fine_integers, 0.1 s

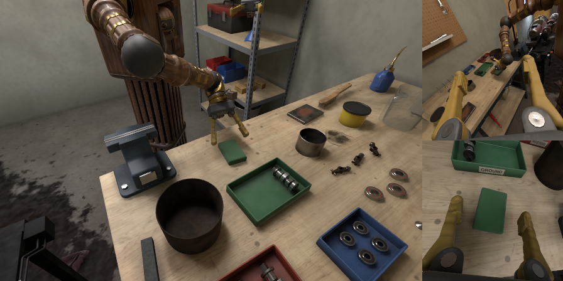R 470 -349 55, 45 -65 -61, -82 -57 0, 100. L 440 100 352, -8 -99 -7, -99 8 -10, 100. Camera 551 -871 494, -21 73 -65, 97 25 -2
47047,-34873,5516,22233,-11579,10887,10000,44041,9987,35167,11426,-13692,11937,10000

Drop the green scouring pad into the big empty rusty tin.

48042,-36388,2940,22301,-11589,10874,10000,44032,9992,35164,11443,-13694,11945,10000
